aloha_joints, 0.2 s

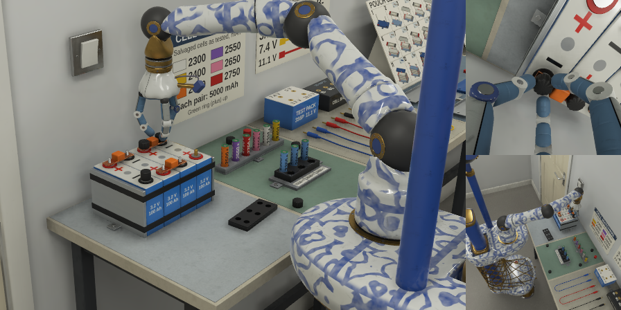R joints 27 63 64 65 -55 81 -63, 648 18 145, 0 0 -100, -3 100 0, 23, tips 0 -19 147, 17 10 147, -18 10 147. Torso joints 580. Base. Camera -502 1179 853, 57 -70 -43, -77 -63 2
[0.472, 1.105, 1.124, 1.131, -0.959, 1.409, -1.096, 0.17, 0.000, -0.019, 0.147, 0.017, 0.010, 0.147, -0.018, 0.010, 0.147, 0.580, 0.000, 0.000, 0.000]

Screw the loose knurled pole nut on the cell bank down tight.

[0.471, 1.105, 1.123, 1.130, -0.959, 1.409, -1.096, 0.06, 0.000, -0.013, 0.144, 0.009, 0.005, 0.143, -0.010, 0.006, 0.143, 0.580, 0.000, 0.000, 0.000]
